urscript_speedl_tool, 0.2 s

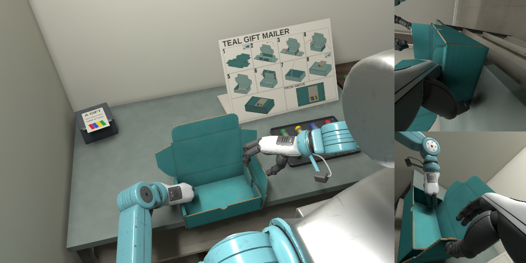R 113 684 609, -36 92 15, -85 -39 34, 47, tips 15 17 124, 21 79 125, 4 78 125. L -111 799 613, -14 78 61, -97 0 -22, 4, tips 12 -36 123, 20 -56 122, 4 -55 125. Base. Camera 1666, -5 67 74, 100 7 0

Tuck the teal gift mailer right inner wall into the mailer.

speedl(in_tool([-0.126, -0.169, -0.058, 0.18, -0.17, 0.48]), a=5) # right
rq_move(133) # right
set_thumb([0.000, 0.000, 0.000]) # right
set_index([0.000, 0.000, 0.000]) # right
set_middle([0.000, 0.000, 0.000]) # right
speedl(in_tool([0.000, 0.000, 0.000, 0.00, 0.00, 0.00]), a=5) # left
rq_move(255) # left
set_thumb([0.000, 0.000, 0.000]) # left
set_index([0.000, 0.000, 0.000]) # left
set_middle([0.000, 0.000, 0.000]) # left
set_base([0.000, 0.000, 0.00])
